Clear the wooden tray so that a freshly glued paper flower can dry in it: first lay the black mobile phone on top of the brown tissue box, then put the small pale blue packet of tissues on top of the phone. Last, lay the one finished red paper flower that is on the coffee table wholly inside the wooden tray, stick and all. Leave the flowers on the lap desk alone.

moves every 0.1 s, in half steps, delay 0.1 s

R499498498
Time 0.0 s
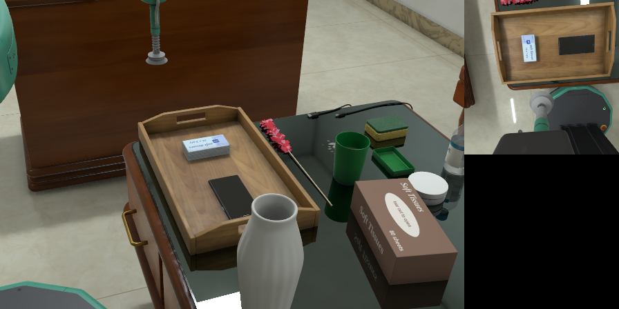C534 R459625518499600500534500406040e429498474

R511500490501500497500
R527500478502498495500
R548500463503498492500
R566500454506498490500
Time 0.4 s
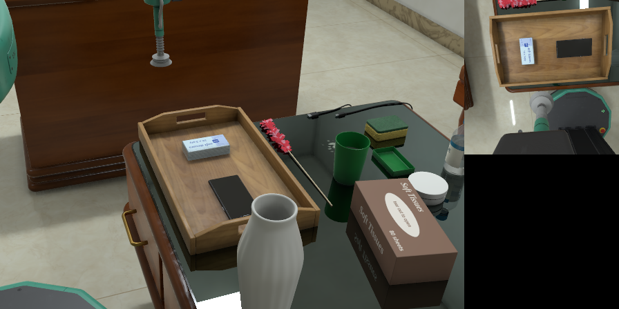C534 R463625516502600500535500406040e430497473

R576500446507498487500
R581502442506496486500
R582502441504496485500
R581500442504498485500
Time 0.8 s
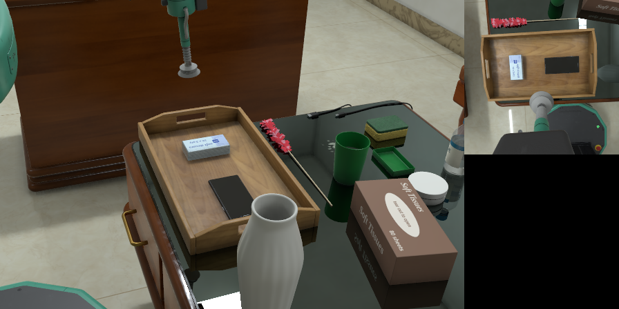C534 R479626505510599505536501407040e435496467

R574500447504498487500
R568500453504498487500
R557500458504498489500
R547500465503498492500
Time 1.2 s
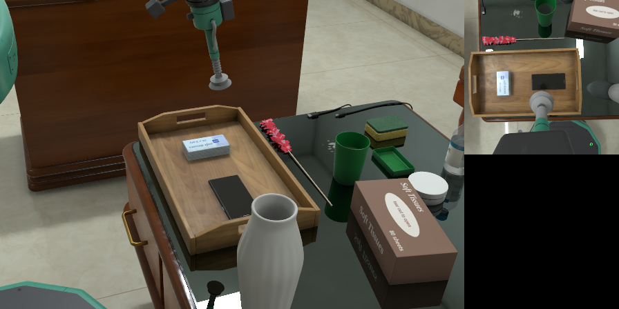C534 R494626494519598508538501408040e441496460

R530500476502498495500
R514498488500500496500
hold
hold
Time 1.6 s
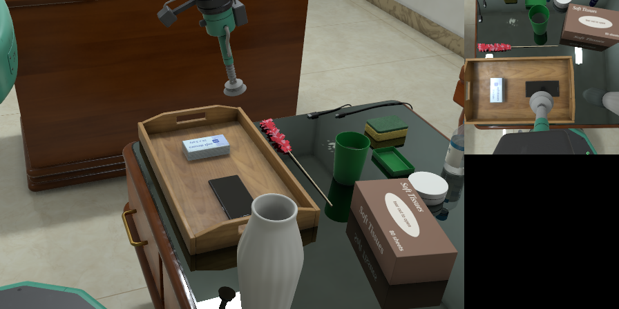C534 R499627490522597509539500408040e443497457

hold
hold
hold
R498498496
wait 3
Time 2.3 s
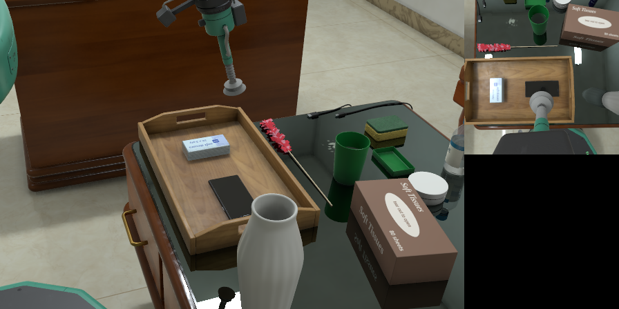C534 R499627490522597509539500408040e443497457

R499500498
R499508498e500510500
R499520498e500520500
R499530498e500532500
R499538498e500538500
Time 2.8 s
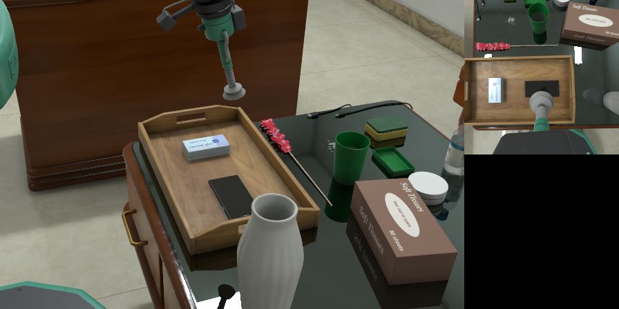C534 R499630490522597509539500408040e443499457

R499548498e503546501
R499550498e504548503
R499544498e503544501
R499538498e500540500
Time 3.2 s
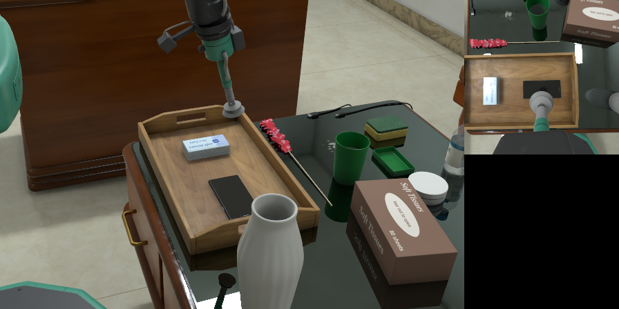C534 R499640490522597509539500408040e444508458

R499540498e500540500
R499538498e500540500
R499536498e499538498
R499536498e499538498
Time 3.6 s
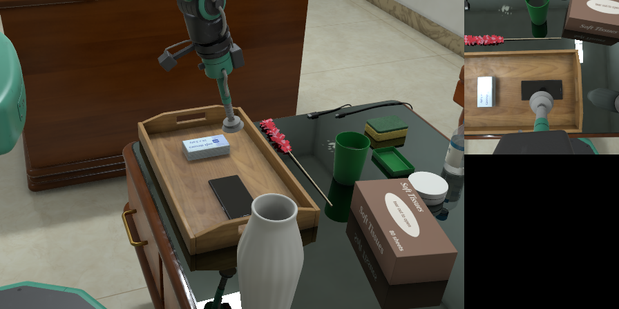C534 R499648490522597509539500408040e444517458

R499538498e499540498
R499540498e500542500
R499538498e500540500
R499538498e500538500
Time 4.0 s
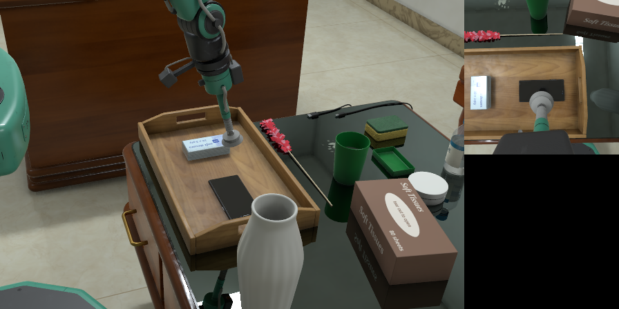C534 R499657490522597509539500408040e444525458

R499536498e500538500
R499536498e500538500
R499534498e499538498
R499538498e500540500
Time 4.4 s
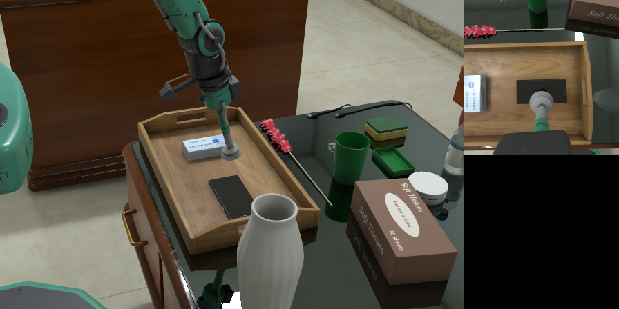C534 R499664490522597509539500408040e444533458

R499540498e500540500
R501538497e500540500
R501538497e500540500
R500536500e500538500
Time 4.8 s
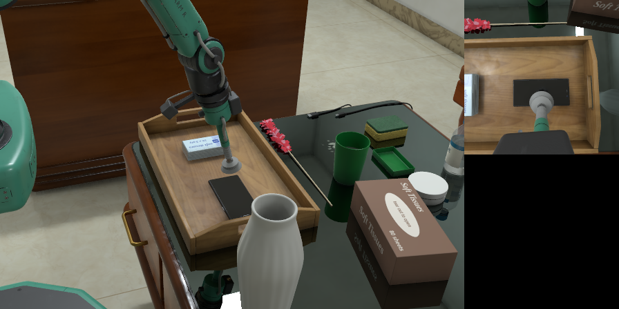C534 R499673490522597509539500408040e444542458

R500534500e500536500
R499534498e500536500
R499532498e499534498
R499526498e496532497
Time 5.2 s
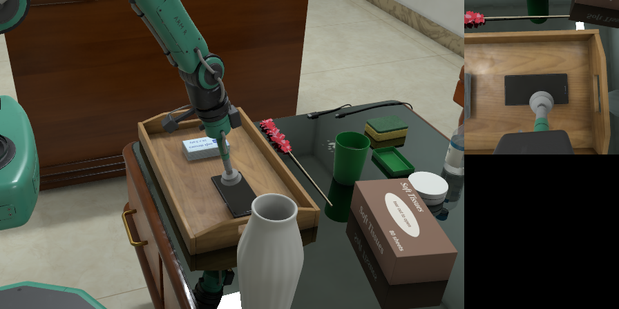C534 R499681490522597509539500408040e444549458

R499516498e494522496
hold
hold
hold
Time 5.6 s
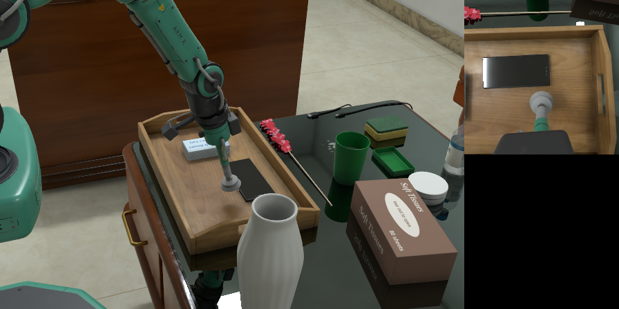C534 R499683490523597509539500408040e443554457

hold
hold
R509496522
R520494546502498499500
R529492564
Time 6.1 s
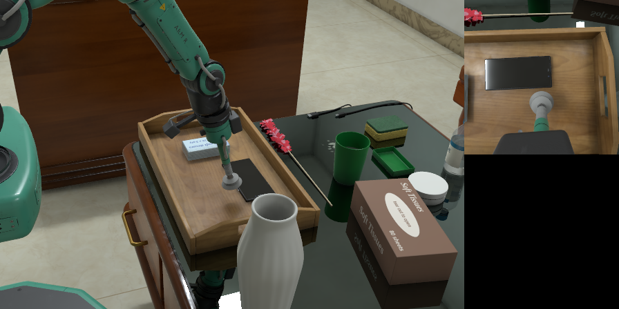C534 R500683493522597509539500408040e443554458

R531496567500498500500
R530510561500498500500
R523530547
R515540526
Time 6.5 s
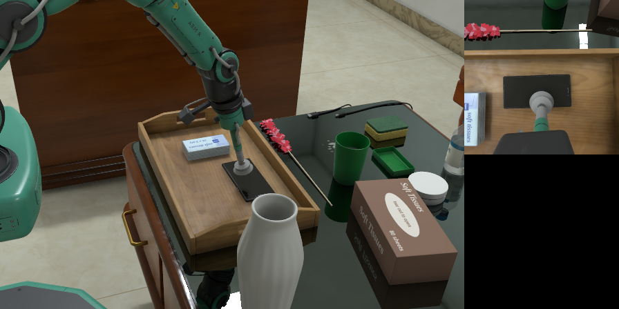C534 R507684506522597509540500408040e446560465

R508540512
R504532503
R500524500
R499512498
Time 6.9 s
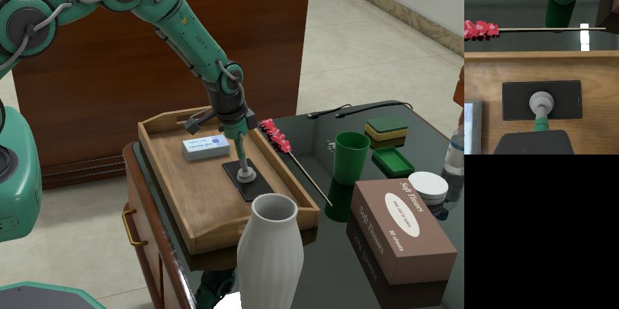C534 R509692509522597510540500408040e450568468

hold
hold
R499500498500500500460
hold
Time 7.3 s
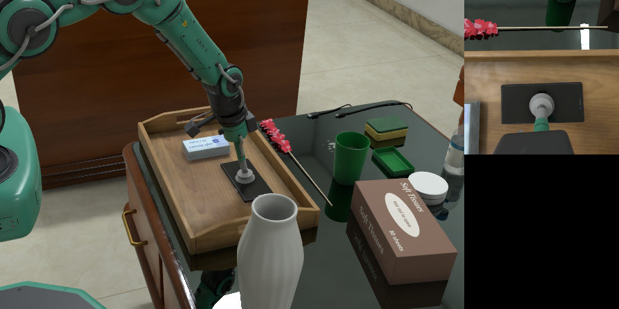C534 R509693509522597510540500408040e450569468

hold
hold
R500498500502500499500
hold
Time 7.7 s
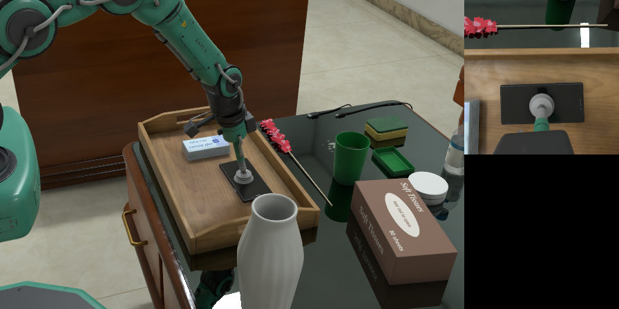C534 R508693508522597510540500408000e450569469

R505498502
R504488500
R502470499
R499450498
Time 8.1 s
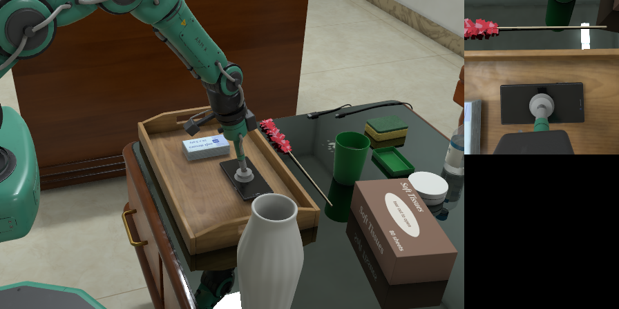C534 R508691509522597510540500408000e450569468

R496436497
R496434497
R496436497
R499446498
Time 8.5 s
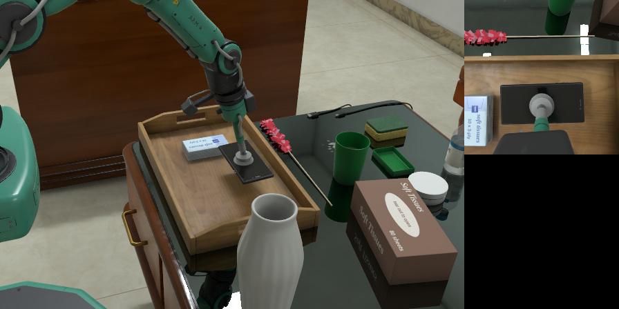C534 R507679508522597510540500408000e446561465

R499454498
R499474498
hold
hold
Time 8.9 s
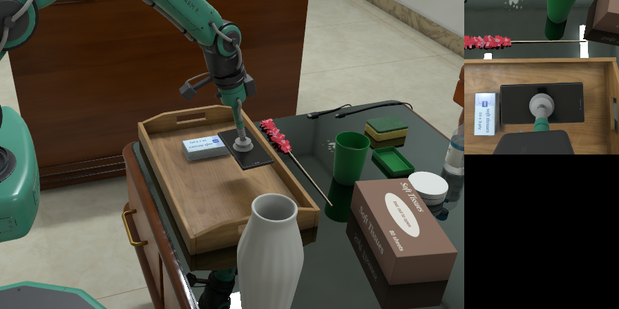C534 R506671508522597510540500408000e443555463

hold
hold
R503500501
R505502502501500497500
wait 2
R503500501
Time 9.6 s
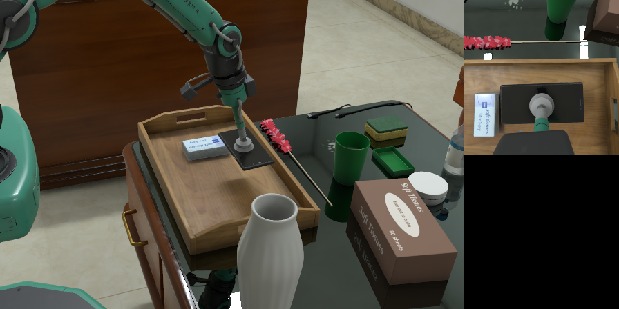C534 R507671508522597510540500408000e443556463

hold
R505500497
R526494485501502497500
R551486468502504495500
R573482455502506495500
R584484445502508495500
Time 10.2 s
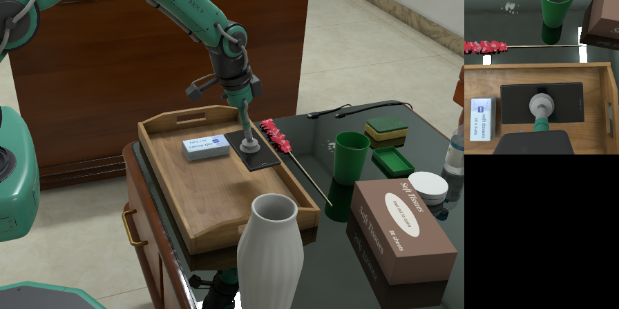C534 R512670505524597510539500408000e445556462

R591486441503510492500
R591488441503510492500
R592490443503508492500
R593494440501508493500
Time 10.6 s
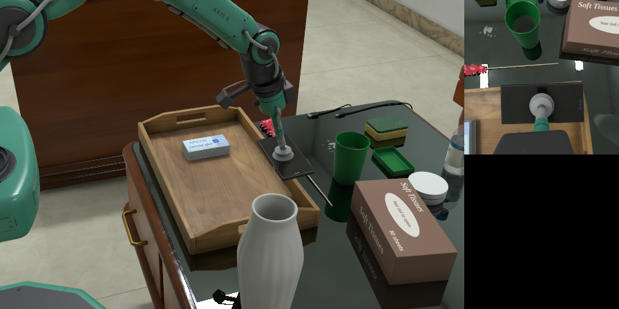C534 R529667494527596510533500406000e452559456

R593498440500508491500
R593500440502508490500
R591502441503510492500
R591500441503510492500
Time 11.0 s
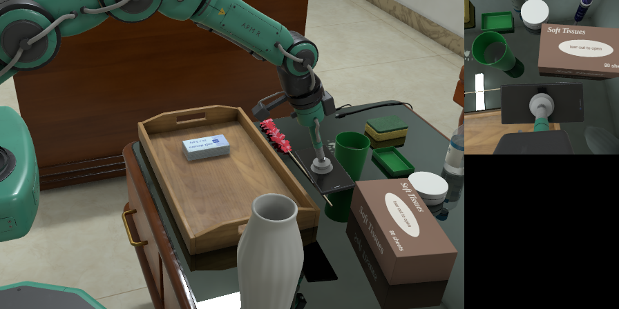C534 R548666481532594509528500404000e461567451

R592500443503508492500
R592502443502508490500
R582512450503508492500
R573522459503506492500
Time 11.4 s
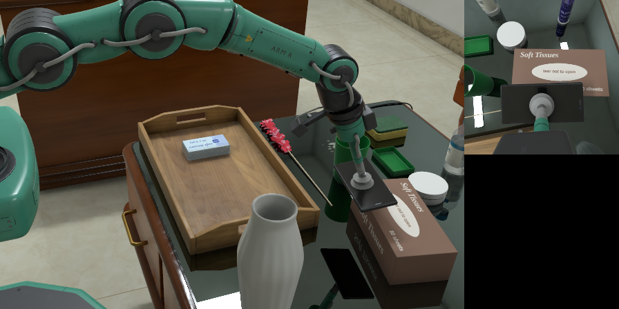C534 R566666469536593508522500403000e469579445

R556532472
R538538483500502496500
R524534495500502496500
R515530499499502498530
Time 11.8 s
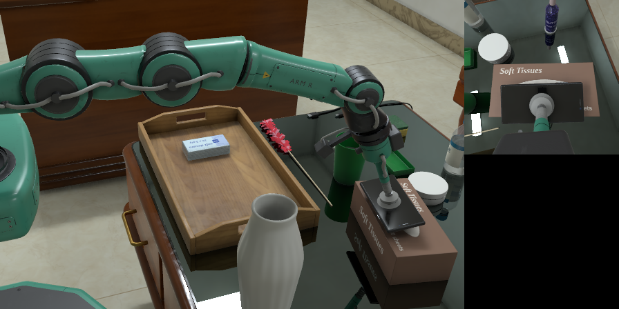C534 R577672463538592508519500402000e475597443

R512516501
hold
R507504501502500499500
hold
